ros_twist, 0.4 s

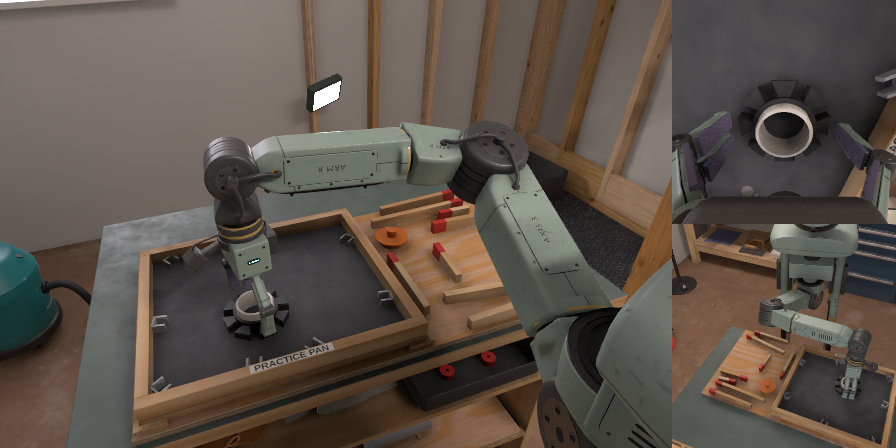R 675 199 46, 0 0 -100, -100 8 0, 114. Base. Camera 157 365 545, 71 -45 -55, -55 -83 -3

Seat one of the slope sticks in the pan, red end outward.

twist: {linear: {x: 0.013, y: -0.051, z: 0.118}, angular: {x: 0.01, y: -0.01, z: -0.02}}
gripper: {position: 0.074}
cmd_vel: {linear: {x: 0.000, y: 0.000}, angular: {z: 0.000}}
